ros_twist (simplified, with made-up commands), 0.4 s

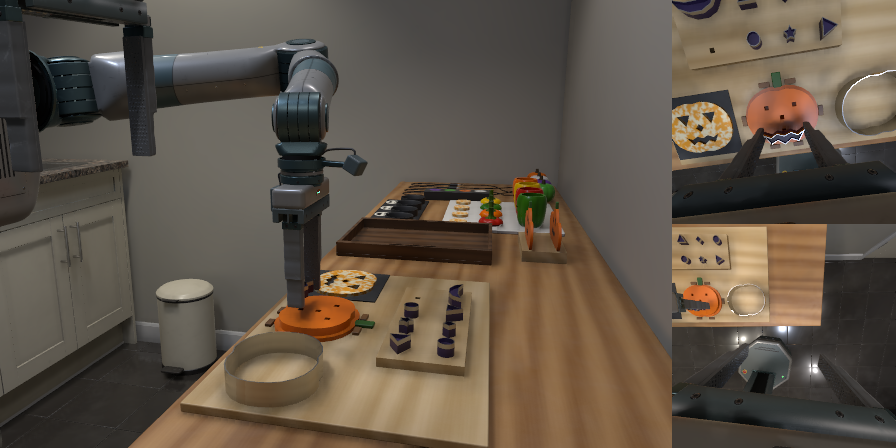R 507 -128 303, 0 0 -100, 0 -100 0, 128. L 557 207 62, 0 0 -100, 15 -99 0, 70. Base. Camera 935 -532 352, -39 89 -22, 92 40 -1

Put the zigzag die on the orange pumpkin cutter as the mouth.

right_twist: {linear: {x: 0.000, y: 0.000, z: 0.000}, angular: {x: 0.00, y: 0.00, z: 0.00}}
right_gripper: {position: 0.128}
left_twist: {linear: {x: 0.002, y: 0.001, z: -0.017}, angular: {x: 0.00, y: 0.00, z: 0.00}}
left_gripper: {position: 0.061}
cmd_vel: {linear: {x: 0.000, y: 0.000}, angular: {z: 0.000}}
